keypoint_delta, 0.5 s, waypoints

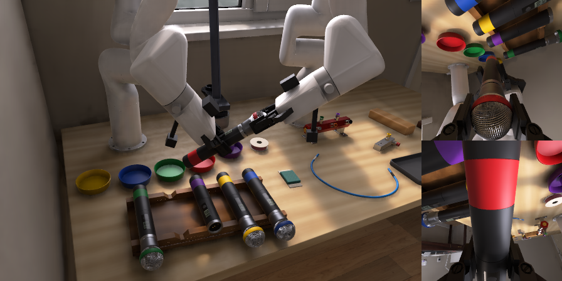R 41 424 688, 64 76 10, -3 -11 99, 34. L 133 357 684, -80 60 4, -18 -17 -97, 46. Camera 585, 2 52 85, 100 -4 0

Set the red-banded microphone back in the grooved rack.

R500499500499497533501504465 L502499500540549533462450469
